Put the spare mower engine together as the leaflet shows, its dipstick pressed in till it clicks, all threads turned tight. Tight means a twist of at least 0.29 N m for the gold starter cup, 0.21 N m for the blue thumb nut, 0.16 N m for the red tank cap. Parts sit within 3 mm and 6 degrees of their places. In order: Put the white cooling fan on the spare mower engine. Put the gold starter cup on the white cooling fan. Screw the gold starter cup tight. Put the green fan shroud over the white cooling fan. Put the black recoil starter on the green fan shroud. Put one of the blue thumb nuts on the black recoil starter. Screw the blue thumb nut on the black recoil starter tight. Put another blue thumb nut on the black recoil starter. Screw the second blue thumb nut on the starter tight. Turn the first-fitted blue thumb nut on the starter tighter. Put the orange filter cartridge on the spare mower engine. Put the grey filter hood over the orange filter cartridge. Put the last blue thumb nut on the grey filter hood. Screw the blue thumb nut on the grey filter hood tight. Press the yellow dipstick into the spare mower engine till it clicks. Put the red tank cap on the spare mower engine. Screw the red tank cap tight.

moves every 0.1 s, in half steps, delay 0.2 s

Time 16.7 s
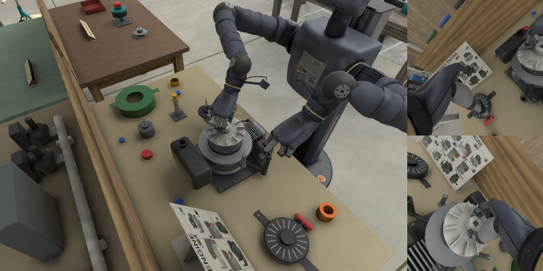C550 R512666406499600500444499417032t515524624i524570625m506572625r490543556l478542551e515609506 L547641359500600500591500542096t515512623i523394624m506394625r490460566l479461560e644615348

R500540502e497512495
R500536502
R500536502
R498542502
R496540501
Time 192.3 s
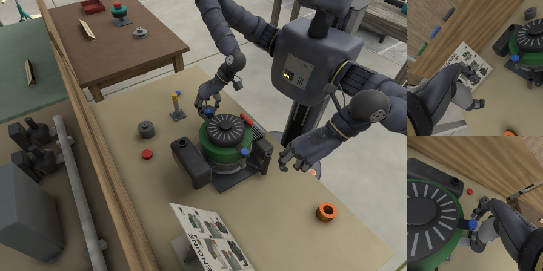C550 R497669432500600501404501471032t515523624i524571625m506571625r490541565l479539560e498593509 L557641347500600500597500523058t515490625i524417626m506417625r490460566l478461560e655622354

R498500502498404498500
R498500502500414498500
R498502500500422500500
R498500498500424500500
R496500499500424500500e476568512
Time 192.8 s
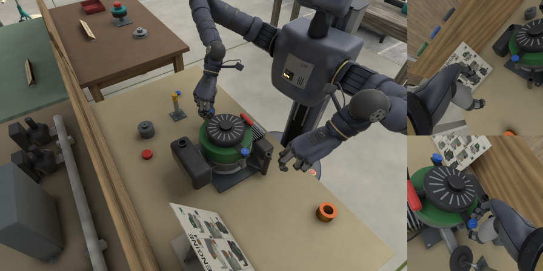C550 R497669432500600501463501407032t515523624i524571625m506571625r490540566l479539560e490605532 L557641347500600500597500523058t515490625i524417626m506417625r490460566l478461560e655622354

R496502501500422500500
R498502502500418498500
R500500500500414500500
R500502500500408500500
R500502498500400500500e488528431
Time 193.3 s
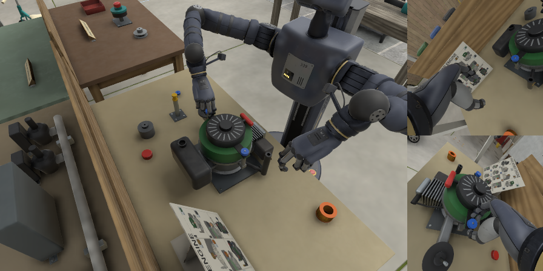C550 R496669432500600501537501407032t515523624i524571625m506571625r490540566l479539560e485621533 L557641347500600500597500523058t515490625i524417626m506417625r490460566l478461560e655622354

R500502498500396500500
R500500498500396500500
R500502498500396500500e507506402
R500502500500394502500i500499500m500499500
R500502500500412502500t500504500i500495500m500495500
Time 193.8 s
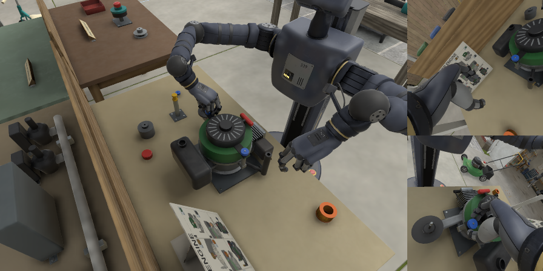C550 R496669432500600500597500477032t515523624i524571625m506571625r490540566l479539560e482629513 L557641347500600500597500523058t515490625i524417626m506417625r490460566l478461560e655622354

R500504500502442502500e513498445
R500504500502468502500t500504500i500495500m500495500
Rt500504500i500495500m500496500
Rt500499500i500499500m500499500
Rt501505499i499497499m500497499r500500499l500500499
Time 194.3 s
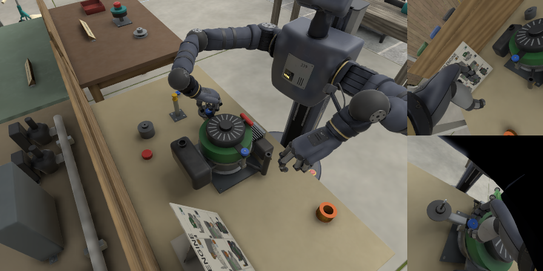C550 R497670431500600500593500536024t515527624i524565626m506565625r490540566l479539560e486630495 L557641347500600500597500523058t515490625i524417626m506417625r490460566l478461560e655622354

R500500502500516500500t502512497i499495498m500495498r500500497l500500497
R500500502500536500500t502517495i499492497m500493496l501500497
R498500502500562500500i499493498m500493497r500500497e488498553
R500500502500586500500t502516495i499492498m499492497r500500497l501501498
R500500502500598500500t502515496l501500498e488494591
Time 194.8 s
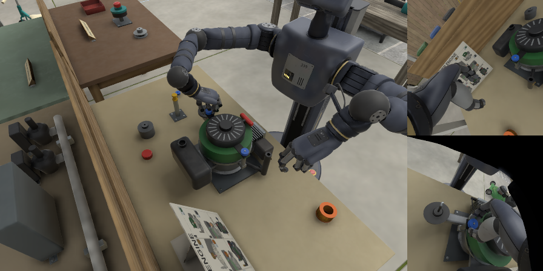C550 R497670431500600500599500517020t514529624i524564625m507564625r490540563l479539557e485630498 L557641347500600500597500523058t515490625i524417626m506417625r490460566l478461560e655622354

R500500502500602500500r500500497l500500498
R500500502498602500500r500500497l500500498e501484597
R500500502498602500500
R500500502500598500500t503516496r500501498l500501498
R500500502500590500500e518456555
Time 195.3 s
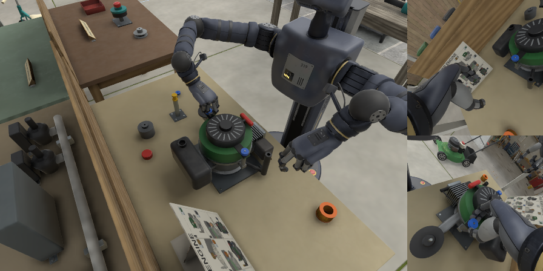C550 R496670432500600501572501431020t514529624i524564625m506564625r490540559l479540554e482627521 L557641347500600500597500523058t515490625i524417626m506417625r490460566l478461560e655622354

R500500500498584502500
R502500500498582502500i498491497m500492497r499501498l500501498e521444523
R502500502500580500500
R502500500500578500500
R502500500500578500500r500502499e520444475
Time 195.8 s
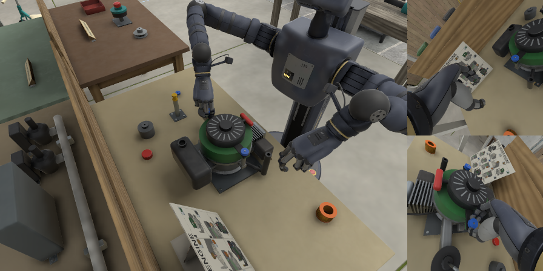C550 R497670432500600500497500400019t514529624i524564625m506564625r490541557l478541552e487616535 L557641347500600500597500523058t515490625i524417626m506417625r490460566l478461560e655622354

R502500500500580500500
R502500500502588500500e520446438
R500500500502598500500
R500500498502602502500e527450403
R500500498502602502500
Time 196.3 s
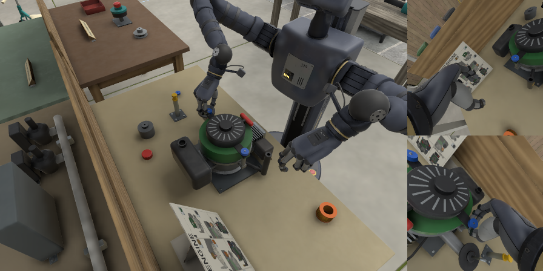C550 R497670432501600500426501432019t514529624i524564625m506563625r490543556l478542551e492602527 L557641347500600500597500523058t515490625i524417626m506417625r490460566l478461560e655622354

R500500500502602500500e534470400
R500500500500602500500
R500500498502602500500
R500500498502602500500e527506419
R500500500500602500500
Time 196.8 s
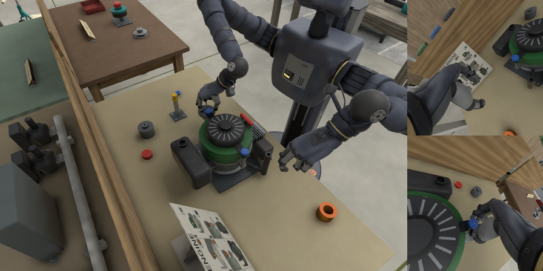C550 R497670432500600499403500523019t514529624i524564625m506563625r490543556l478542551e500593501 L557641347500600500597500523058t515490625i524417626m506417625r490460566l478461560e655622354

R500500500500598500500
R498500500500582498500e509518457
R498500500500558498500t502512496i499494498m500495498
R500500500500532500500t501504499i500498499m500498499
R500500500500512500500t500499500i500501500m500501500
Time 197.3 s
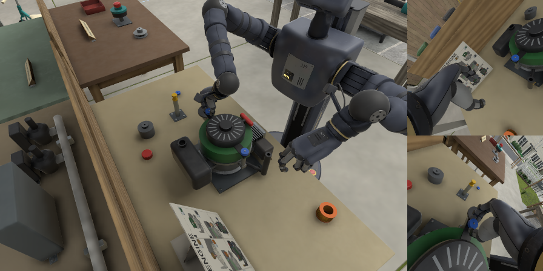C550 R497670432500600499454501589020t514529624i524564625m506563625r490543556l478542551e505596484 L557641347500600500597500523058t515490625i524417626m506417625r490460566l478461560e655622354

Rt500498500i500502500m500502500
Rt500497500i500503500m500503500
Rt501496500i500504500m500504500
Ri500504500m500505500r500498504l500499504
Rr500499504l500499503
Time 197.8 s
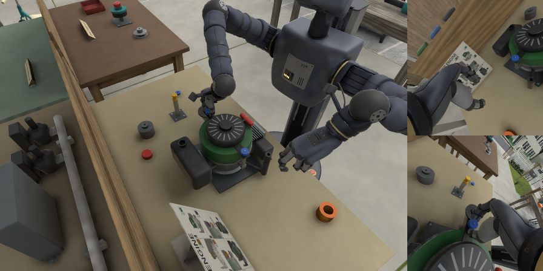C550 R497670431500600500463500593026t514526624i524566625m506566625r490543556l478542551e505597483 L557641347500600500597500523058t515490625i524417626m506417625r490460566l478461560e655622354

R500500500500494500500i500502500r500498507l501498506
R500498502500480500500l500500503
R500496502500456500500r500500504l500500503
R500496502500426500500r500500502l500500502
R502496500500404500500r500500502e493476547
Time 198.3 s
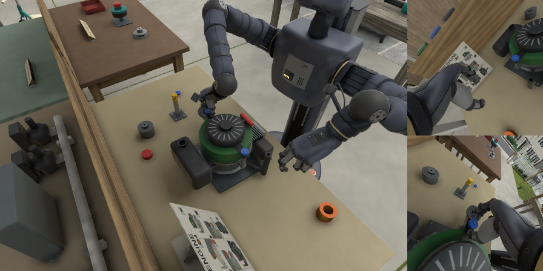C550 R497670432500600500452500588032t515523624i524570625m506571625r490540563l478540556e505597483 L557641347500600500597500523058t515490625i524417626m506417625r490460566l478461560e655622354

R502498502500398500500
R502498502500396500500r500500502l501500501
R500498502500396500500e475498583
R498498502500398500500
R500498502500398500500l500499501
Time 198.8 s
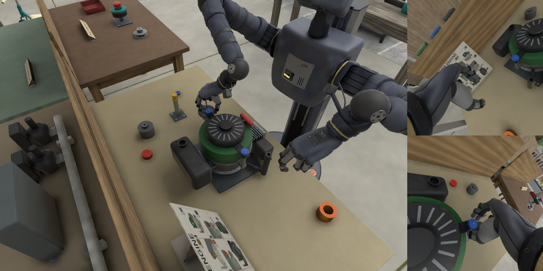C550 R497669432500600500401500514033t515523624i524571625m506571625r490541566l479540559e501593498 L557641347500600500597500523058t515490625i524417626m506417625r490460566l478461560e655622354

R500500500498398500500e470536601
R500500502498398500500
R500500502500402500500
R498500502500414500500e484544562
R496500499500422500500
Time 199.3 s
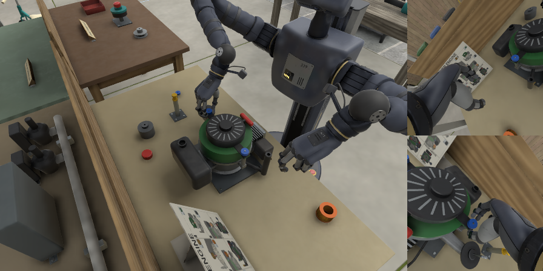C550 R497669432500600500433500425033t515523624i524571625m506571625r490541566l479539560e492600524 L557641347500600500597500523058t515490625i524417626m506417625r490460566l478461560e655622354

R498500500500424498500
R498500500498422498500e477568519
R498502500498422500500e474576500
R498502502500420500500
R498502502500416500500
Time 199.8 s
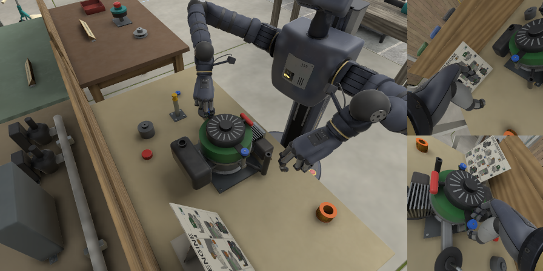C550 R497669432500600500503500400033t515523624i524571625m506571625r490541566l479539560e487614535 L557641347500600500597500523058t515490625i524417626m506417625r490460566l478461560e655622354

R500502498500408500500
R500502498500402502500e487526429
R500502500500396502500
R500500500500394500500
R500502498500396500500e505508402
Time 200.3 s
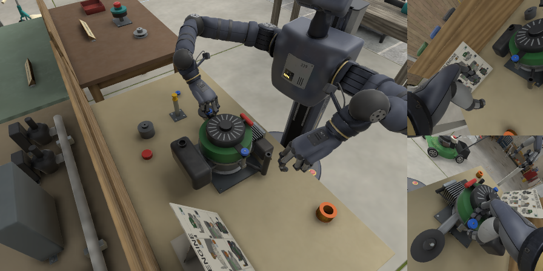C550 R496669432500600500578500438033t515523624i524571625m506570625r490541566l479539560e483627524 L557641347500600500597500523058t515490625i524417626m506417625r490460566l478461560e655622354

R500502498500396500500
R500502500502408502500t500505500i500496500m500496500
R500504500502434502500e515494442
R500504500502462502500i500496500m500496500
Rt500504500i500496500m500496500
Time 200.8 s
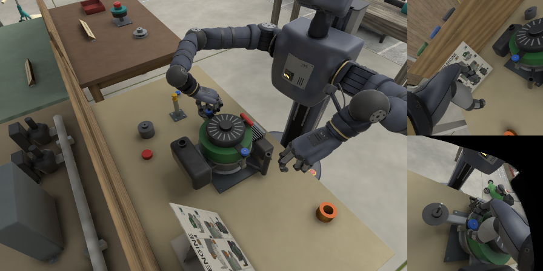C550 R497670432501600500597499525029t515525624i524569625m506569625r490541566l479539560e485630499 L557641347500600500597500523058t515490625i524417626m506417625r490460566l478461560e655622354

Rt500499500i500496500m500496500
Rt500501500i500501500m501500500
R500500500500512500500t501507498i499499499m500498499r500500499l500500499
R500500500500532500500t501514497i499496499m500496498r500500497l501500497
R500500502500556500500t502517495i499493498m500493497
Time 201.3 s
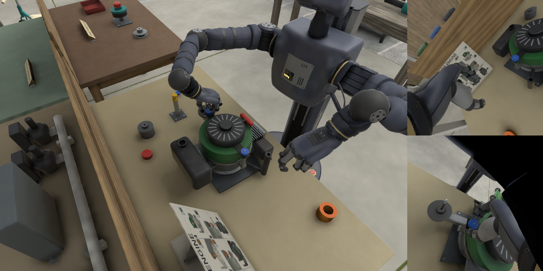C550 R497670432500600500594500534024t515526625i524565625m506565625r490541566l479539560e486629495 L557641347500600500597500523058t515490625i524417626m506417625r490460566l478461560e655622354

R500500502500580500500t501513497i499495499m500494498r500500497l501501497e486498577
R500500502500596500500t501510497r500500497l501501497
R500500502500602502500t502512497i499495499m499493498r500500497e492492600
R500500502498602502500t502514496i499494498r500500497l500500498
R500500502498602500500t503515496i499493498m500491497r500500497l500500498e506478588
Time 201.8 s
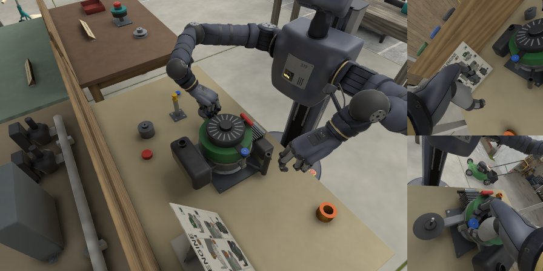C550 R496670432500600501594500467020t514529624i523564625m506565625r490540562l479540555e483630510 L557641347500600500597500523058t515490625i524417626m506417625r490460566l478461560e655622354

R500500500498598500500l500500498
R500500500498592500500r500501497l500501498e517458559
R500500502500586500500m499492497
R500500502500580500500t501510497i500496499m499495498l500501499e521446523
R500500500500576500500t501511497i500495499m499493498r499501499l500501499
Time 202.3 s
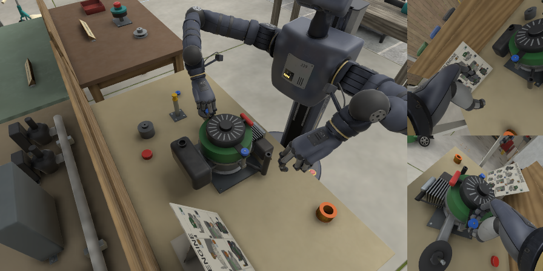C550 R497670432500600500530500405020t515530624i523564625m507565625r490541558l479540552e484622532 L557641347500600500597500523058t515490625i524417626m506417625r490460566l478461560e655622354

R500500500500576500500
R500500500500578500500t501510498m500494498r499501499e520444479
R500500500500578500500r500501499
R502500500502586500500e517448446
R500500500500596500500
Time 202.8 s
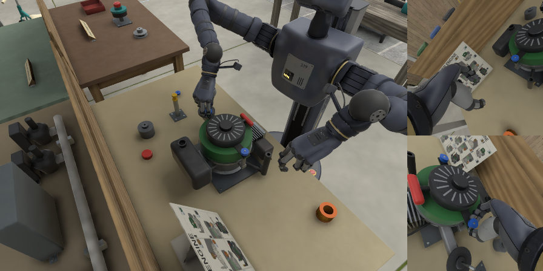C550 R497670432500600500458500409020t515529624i524564625m506565625r490542556l478541551e489608533 L557641347500600500597500523058t515490625i524417626m506417625r490460566l478461560e655622354

R500500500500602500500t501511496m500493497e526450409
R500500500500602500500t501510497m500494498
R500500500500602500500e532468400
R500500500500602500500
R500500500500602500500
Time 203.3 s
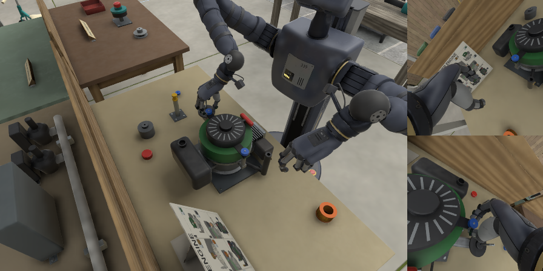C550 R497670432500600500402500479020t515529624i524564625m506565625r490543556l478541551e496595512 L557641347500600500597500523058t515490625i524417626m506417625r490460566l478461560e655622354

R500500500500602500500e527504421
R500500500500600500500i499496499
R500500500500600500500t501512497i499495499
R500500502500586498500t501514496i499494498m499493497e509518455
R500500502500564498500t501513496
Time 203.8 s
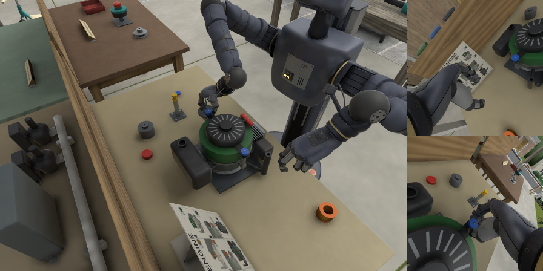C550 R497670432500600500428500569020t515529624i524564625m507565625r490543556l478541551e503594490 L557641347500600500597500523058t515490625i524417626m506417625r490460566l478461560e655622354

R500500502500538500500t501506499i499498499m500497499
R500500502500516500500t500499500i500501500m501501500
Rt500498500i500502500m501502500
Rt500497500i500504500m500503500
Rt500497500i500505500m500504500
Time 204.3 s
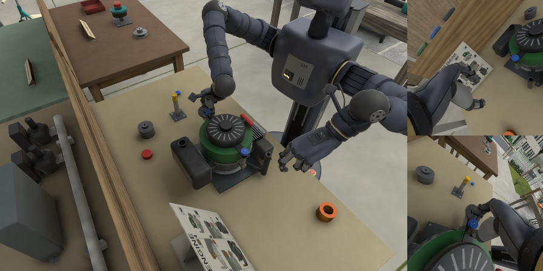C550 R497670432500600500463500593022t515527624i524564625m507565625r490543556l478541551e505598483 L557641347500600500597500523058t515490625i524417626m506417625r490460566l478461560e655622354

R500500500t500497500m500504500
Rm500503500r500499502l500499501
R500498500500488500500i500501500r500497503l501497503
R500496500500472500500r500498506l500498505
R500496500500444500500r500499504
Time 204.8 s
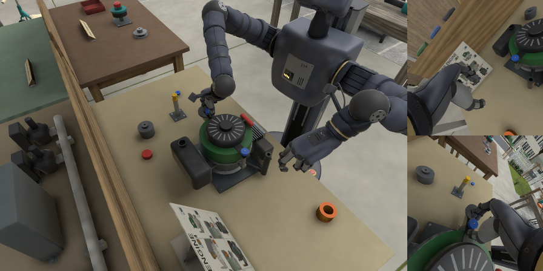C550 R497670432500600500462500592031t515524624i524570625m507570625r490542557l478541551e505598483 L557641347500600500597500523058t515490625i524417626m506417625r490460566l478461560e655622354

R500498500500416500500r500500503l500500502e496476540
R502498502500402500500i500501500r500500502l500501503
R502498502500400500500r500500502
R500498502498400500500r500500502e478492577
R500498502498400500500r500500502l501500501
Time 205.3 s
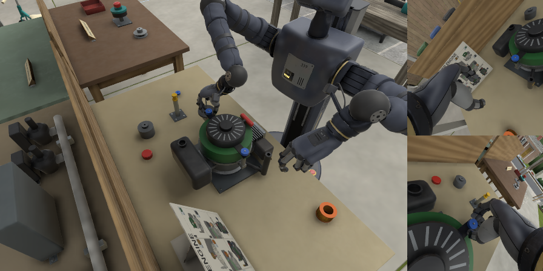C550 R497670432500600500411500546032t515523624i524570625m507571625r490540563l478539557e503594491 L557641347500600500597500523058t515490625i524417626m506417625r490460566l478461560e655622354

R500498502500398500500r500500502
R500498500500398500500r500500502e471526597
R500500502500400500500l500499501
R500500502500400500500e475544595
R498500502498406500500
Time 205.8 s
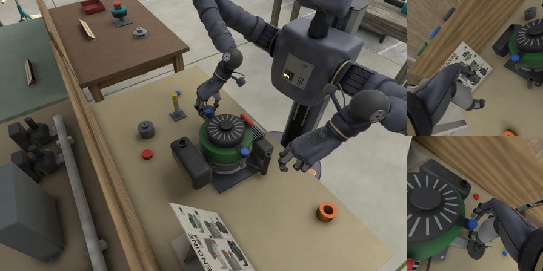C550 R497669432500600500412500452032t515523624i524571625m507571625r490540566l479540559e495596515 L557641347500600500597500523058t515490625i524417626m506417625r490460566l478461560e655622354

R498500502498414500500
R498500500500418498500
R498502500500422498500
R496502499500424500500e476570512
R496502499500422500500e470590495
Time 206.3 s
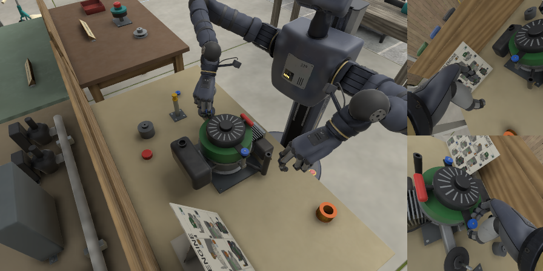C550 R497669432500600500479500402032t515523624i524571625m507571625r490540566l478539559e489609534 L557641347500600500597500523058t515490625i524417626m506417625r490460566l478461560e655622354

R498502502500416500500e471596475
R498502502500410500500
R500502500500404500500
R502502498498408500500t500505500i500496500m500495500
R501504496498430500500i500491500
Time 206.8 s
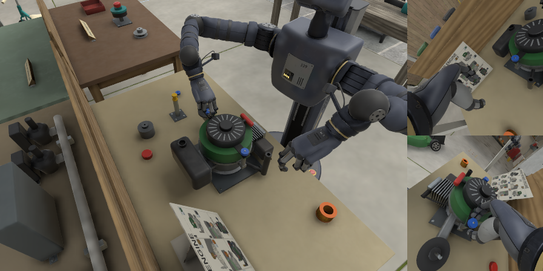C550 R496670432500600501555500417032t515523624i524571625m507571625r490540566l478539559e483630530 L557641347500600500597500523058t515490625i524417626m506417625r490460566l478461560e655622354

R500504498500458502500i500497500m500495500
R500500502500482502500t500504500i500496500m500495500
R500500502t500501500i499500500m500499500
Rt501508498i499496499m499496498r500500498l501500499
R500502500502508500500t501514496i499494499m499493497r500500497l501500497
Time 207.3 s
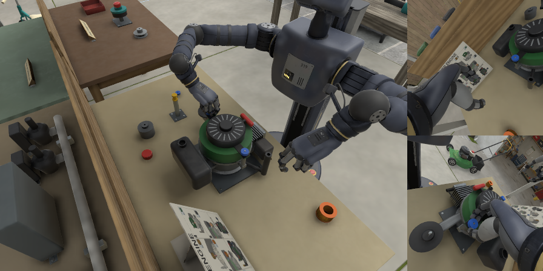C550 R497670432500600499587500450022t515528624i524565625m507566626r490540566l478539559e481634518 L557641347500600500597500523058t515490625i524417626m506417625r490460566l478461560e655622354

R500500500502528500500t501512496m500494497e502486527
R500500502500550500500t501511497m500494498r500500497l501500497
R500500502500574500500r500500497l501501497
R500500502500590500500
R500500502498592502500t502512497i499494498m500493498r500500497l500500498e514462555
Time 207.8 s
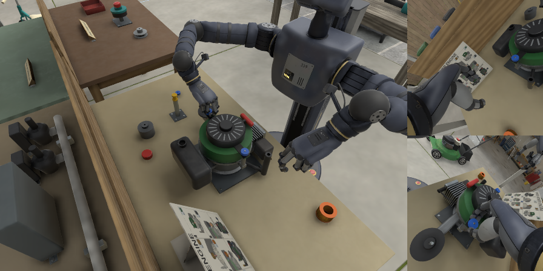C550 R497670432500600501569500428020t515530624i524564625m506565625r490540562l479539556e482632523 L557641347500600500597500523058t515490625i524417626m506417625r490460566l478461560e655622354

R500500500498588502500t502514496i499493498m500491497l500500498
R500500500500584500500t502515496i499492498r500501497l500500498e513454520
R500500500500582500500l500501498
R500500500500584500500
R502500500500588500500t501513496i498494498m499492497r499501499l500501499
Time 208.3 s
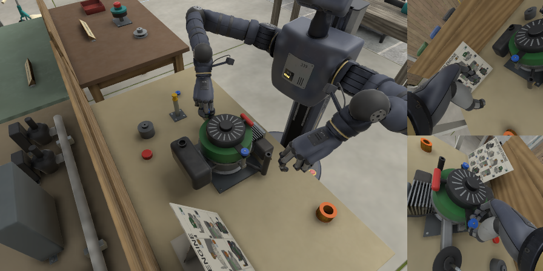C550 R497670432500600500493500400019t515530624i524564625m507565625r490540558l479540553e485623535 L557641347500600500597500523058t515490625i524417626m506417625r490460566l478461560e655622354

R500500500500592500500t502515496i498493498l500501499e506458446
R500500500500594500500r500501499
R500500500500598500500t501511497i499495498m500494498r500501499l500501499e511458415
R500500500500600500500t501509497
R500500500500598500500t501510497r500501499e525460403
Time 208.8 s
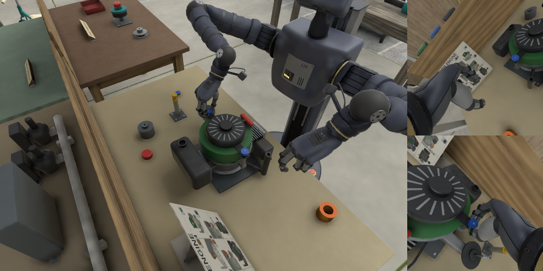C550 R497670432500600500419500441019t515530624i524564625m506565625r490541557l478541551e487613524 L557641347500600500597500523058t515490625i524417626m506417625r490460566l478461560e655622354

R500500500500598500500r500501499
R500500500500598500500i499495499e530478414
R500500500500598498500e541468419
R500500500502598500500e552456425
R500500500502598500500t501512497i499494499e553464433
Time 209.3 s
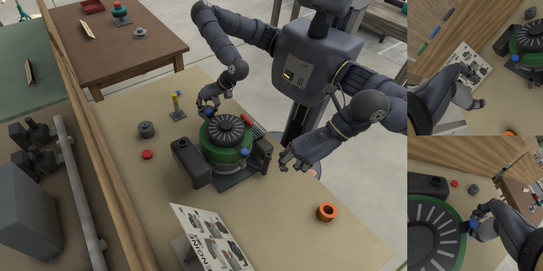C550 R497671432500600500405500531020t515529624i524564625m506565625r490543556l478542550e493604499 L557641347500600500597500523058t515490625i524417626m506417625r490460566l478461560e655622354

R500500500500590500500t501514496i498493498m500493497
R500500500498572500500t501513496i498494498
R500500502500550500500t501507499i499496499m500496499e505508481
R500500502500524500500t501501500i500499500m500499500
Rt501499500i501502500m500502500
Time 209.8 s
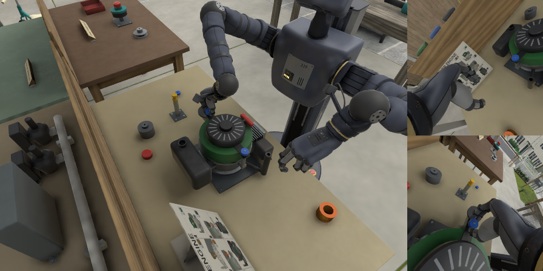C550 R497671431500600500457500590020t514529624i524563625m506565625r490543556l478542550e503599484 L557641347500600500597500523058t515490625i524417626m506417625r490460566l478461560e655622354

Rt501498500i500503500m500503500
R500500500500500500500t500497500i500504500m500504500
R500500500t500496500i500504500m500504500
Ri500504500r500500501l500500501
Rt501498500r500499503l500498504
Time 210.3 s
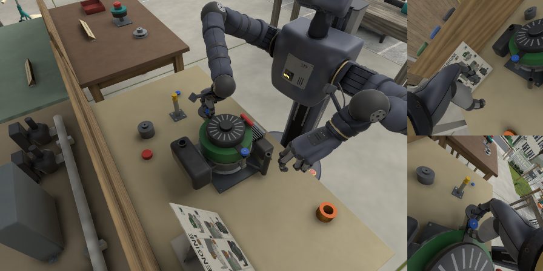C550 R497670431500600500463500593027t514526624i524567625m506568625r490543556l478542550e504599483 L557641347500600500597500523058t515490625i524417626m506417625r490460566l478461560e655622354

R500500502500494498500t501499500r500497505l501497504
R500498502500478498500r500498506l500499504
R500496500498454500500t500499500r500499504l500500502
R502496500498426500500l500500502
R502496502500406500500r500500502e492478549
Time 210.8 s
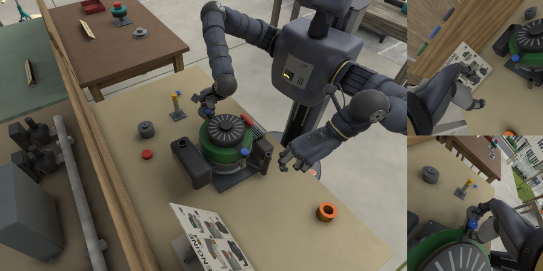C550 R497670432500600500451500587032t515524624i524571625m506570625r490540561l478540555e503599483 L557641347500600500597500523058t515490625i524417626m506417625r490460566l478461560e655622354

R502498502500400500500r500500502l501500502
R500498500500400500500r500500502
R500498502500400500500r500500502l500500502e475498579
R500498502500400500500r500500502l500500502
R500498502500400500500e471520595
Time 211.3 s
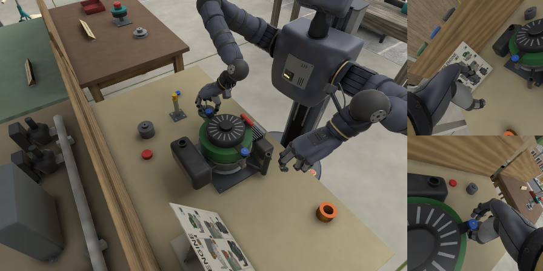C550 R497670432500600500401500516032t515523624i524571625m506570625r490540564l479540558e499595498 L557641347500600500597500523058t515490625i524417626m506417625r490460566l478461560e655622354

R500500502498400500500
R500500502498400500500e475542597
R498500502500404500500l500499500
R498500502500412500500
R498502500500416498500
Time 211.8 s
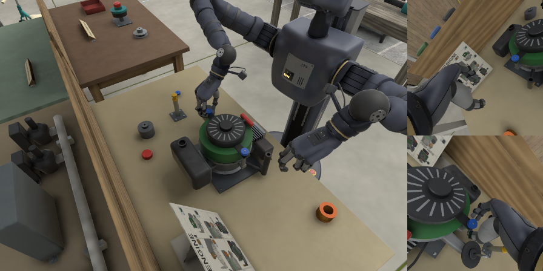C550 R497669432500600500431500428032t515523624i524571625m506570625r490540566l478540559e492601523 L557641347500600500597500523058t515490625i524417626m506417625r490460566l478461560e655622354

R498502500500420498500
R498502500498422500500e483556518
R498502500500420500500e475580502
R498502500500416500500e472594483
R498502502500412500500e477584466
